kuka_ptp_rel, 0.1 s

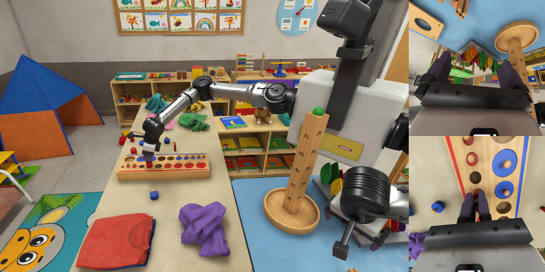R joints 54 85 -73 87 74 -60 52, 436 -659 110, 19 -19 -96, -70 -71 0, 11. L joints 92 41 -87 117 115 -102 -111, 381 162 287, -40 7 -91, -18 -98 0, 94. Torso joints 297. Base. Camera 885 141 754, -63 -59 -51, -69 73 0

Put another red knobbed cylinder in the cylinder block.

R: PTP_REL {A1 -0.48, A2 -0.39, A3 -0.24, A4 -0.47, A5 -0.17, A6 0.73, A7 0.11}
R: GRIP(0.5)
